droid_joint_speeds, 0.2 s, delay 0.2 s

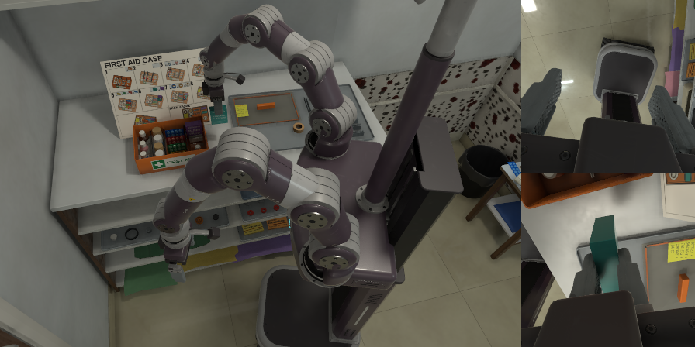R joints 33 35 28 77 0 41 -48, 436 -430 182, -2 1 -100, 27 -96 -1, 22. L joints -2 23 20 108 0 29 2, 420 179 212, 0 0 -100, 0 -100 0, 94. Torso joints 816. Base. Camera 195 598 1168, 5 -60 -80, -99 -10 2

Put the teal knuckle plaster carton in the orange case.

[-0.20, 0.50, -0.28, -0.56, 0.03, 0.35, 0.12, 0.87, 0.00, -0.01, 0.00, 0.01, 0.00, -0.01, 0.00, 0.00, 0.000, 0.000, 0.000, 0.00]
